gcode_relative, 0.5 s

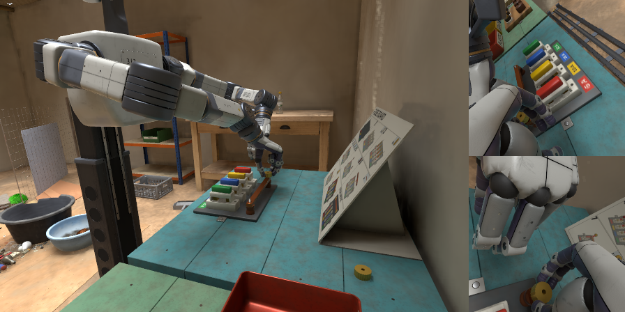R 511 113 864, -1 1 -100, 69 73 0, 20, tips 15 28 124, 24 64 125, 6 63 125, -10 43 56, -22 42 51. L 441 201 898, 0 0 -100, -3 100 0, 27, tips 15 -26 125, 23 -67 125, 6 -68 126, -10 -40 66, -21 -40 59. Base. Camera 734 -684 1138, -38 89 -25, 92 38 -5

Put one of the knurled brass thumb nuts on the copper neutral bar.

T1 G91 G1 X-0.1 Y0.2 Z-1.2 A0.0 B0.0 C0.0 S31.9
T1 M100 (thumb) -0.4 -22.8 4.3
T1 M100 (index) 1.0 15.0 2.8
T1 M100 (middle) 0.8 15.9 3.0
